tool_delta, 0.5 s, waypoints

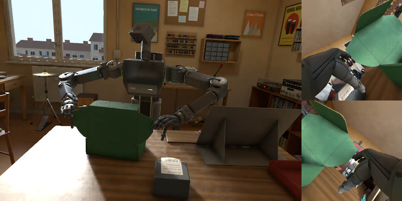R -347 353 895, 24 67 -70, 22 -74 -63, 81, tips 13 -10 103, 17 88 105, 4 90 105, -11 90 102, -24 88 86. L 53 354 820, -49 67 -56, 44 74 51, 81, tips 13 11 103, 17 -89 104, 3 -90 105, -11 -90 102, -24 -88 86. Base. Camera 494, 1 25 97, 100 -6 0

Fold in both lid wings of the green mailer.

R543484481500500500499t500500500i500501499m500500500r501500500l500500500 L543516481500500500500t500500500i500500500m500500500l500500500 B500500500
